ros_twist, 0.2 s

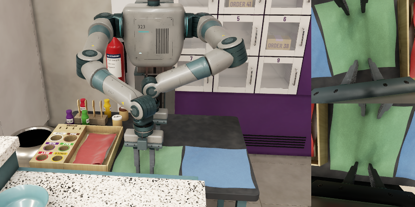R 748 -19 16, 0 0 -100, 10 99 0, 38. L 574 -2 16, 0 0 -100, -10 -100 0, 38. Base. Camera 1724 41 731, -91 -2 -41, -2 100 -1

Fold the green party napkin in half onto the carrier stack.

right_twist: {linear: {x: -0.002, y: -0.002, z: -0.021}, angular: {x: 0.00, y: 0.00, z: 0.00}}
right_gripper: {position: 0.038}
left_twist: {linear: {x: -0.002, y: 0.003, z: -0.020}, angular: {x: 0.02, y: -0.04, z: 0.00}}
left_gripper: {position: 0.038}
cmd_vel: {linear: {x: 0.000, y: 0.000}, angular: {z: 0.00}}
